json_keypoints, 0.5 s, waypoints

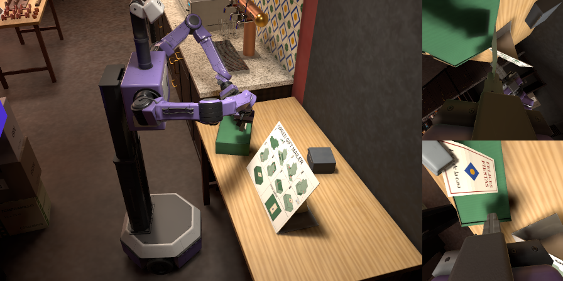R 494 -25 156, -6 25 -97, 98 -17 -11, 0. L 466 91 198, 24 -87 -43, 73 -13 67, 0. Base. Camera 341 -1523 1279, 0 78 -62, 100 -2 -3
{"right": {"points": [501.7, -55.7, 272.0, 484.5, -23.5, 157.2, 504.1, -26.8, 155.1]}, "left": {"points": [436.6, 195.8, 249.6, 473.2, 90.1, 205.0, 458.4, 92.7, 191.4]}, "base": [0.0, 0.0, 0.000]}

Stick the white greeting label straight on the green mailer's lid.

{"right": {"points": [502.1, -54.9, 271.1, 484.9, -22.7, 156.3, 504.5, -26.0, 154.2]}, "left": {"points": [416.5, 197.5, 224.2, 455.7, 93.9, 177.0, 441.0, 96.3, 163.6]}, "base": [-0.1, 0.0, 0.000]}
